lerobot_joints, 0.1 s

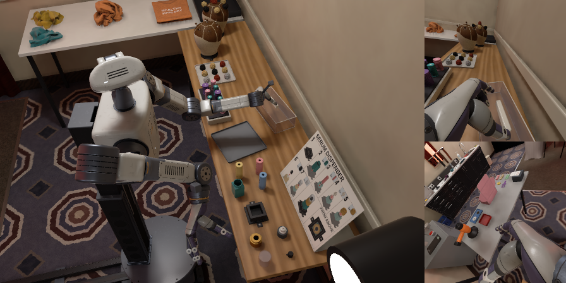R joints 2 144 -9 140 -94 81 49, 344 -495 433, 61 -61 -51, -79 -46 -41, 96, tips 15 -12 123, 21 106 124, 4 106 125, -13 107 122, -28 104 102. L joints 31 20 -7 69 -30 -77 128, 671 504 131, 65 26 -71, 36 -93 -1, 62, tips 15 6 124, 15 -99 126, 7 -44 74, -10 -40 66, -21 -39 59. Torso joints 790. Base. Camera 375 -999 1439, -1 68 -74, 100 -3 -5
{"right_j1.pos": 1.8, "right_j2.pos": 143.9, "right_j3.pos": -9.0, "right_j4.pos": 139.6, "right_j5.pos": -93.7, "right_j6.pos": 81.0, "right_j7.pos": 48.9, "right_grip.pos": 100, "right_thumb_x.pos": 14.9, "right_thumb_y.pos": -12.0, "right_thumb_z.pos": 123.1, "right_index_x.pos": 21.1, "right_index_y.pos": 105.6, "right_index_z.pos": 124.2, "right_middle_x.pos": 3.9, "right_middle_y.pos": 106.3, "right_middle_z.pos": 125.3, "right_ring_x.pos": -12.6, "right_ring_y.pos": 106.7, "right_ring_z.pos": 121.6, "right_little_x.pos": -28.1, "right_little_y.pos": 104.4, "right_little_z.pos": 102.2, "left_j1.pos": 31.3, "left_j2.pos": 20.3, "left_j3.pos": -7.3, "left_j4.pos": 68.8, "left_j5.pos": -30.1, "left_j6.pos": -77.2, "left_j7.pos": 127.9, "left_grip.pos": 65, "left_thumb_x.pos": 15.0, "left_thumb_y.pos": 5.8, "left_thumb_z.pos": 124.3, "left_index_x.pos": 14.8, "left_index_y.pos": -99.1, "left_index_z.pos": 125.5, "left_middle_x.pos": 6.6, "left_middle_y.pos": -43.5, "left_middle_z.pos": 74.2, "left_ring_x.pos": -10.1, "left_ring_y.pos": -40.1, "left_ring_z.pos": 66.0, "left_little_x.pos": -21.3, "left_little_y.pos": -38.5, "left_little_z.pos": 59.0, "t1.pos": 789.9, "forward.pos": 0.0, "left.pos": 0.0, "turn_left.pos": 0.0}

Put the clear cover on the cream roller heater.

{"right_j1.pos": 1.9, "right_j2.pos": 143.9, "right_j3.pos": -9.0, "right_j4.pos": 139.7, "right_j5.pos": -93.7, "right_j6.pos": 81.0, "right_j7.pos": 48.9, "right_grip.pos": 100, "right_thumb_x.pos": 14.9, "right_thumb_y.pos": -12.0, "right_thumb_z.pos": 123.1, "right_index_x.pos": 21.1, "right_index_y.pos": 105.6, "right_index_z.pos": 124.2, "right_middle_x.pos": 3.9, "right_middle_y.pos": 106.3, "right_middle_z.pos": 125.3, "right_ring_x.pos": -12.6, "right_ring_y.pos": 106.7, "right_ring_z.pos": 121.6, "right_little_x.pos": -28.1, "right_little_y.pos": 104.3, "right_little_z.pos": 102.2, "left_j1.pos": 34.1, "left_j2.pos": 19.4, "left_j3.pos": -7.9, "left_j4.pos": 63.2, "left_j5.pos": -30.6, "left_j6.pos": -74.5, "left_j7.pos": 128.7, "left_grip.pos": 65, "left_thumb_x.pos": 15.1, "left_thumb_y.pos": 5.6, "left_thumb_z.pos": 124.2, "left_index_x.pos": 14.8, "left_index_y.pos": -99.2, "left_index_z.pos": 125.5, "left_middle_x.pos": 6.6, "left_middle_y.pos": -43.8, "left_middle_z.pos": 73.8, "left_ring_x.pos": -10.1, "left_ring_y.pos": -40.0, "left_ring_z.pos": 66.0, "left_little_x.pos": -21.1, "left_little_y.pos": -38.8, "left_little_z.pos": 58.2, "t1.pos": 789.9, "forward.pos": 0.0, "left.pos": 0.1, "turn_left.pos": 0.0}
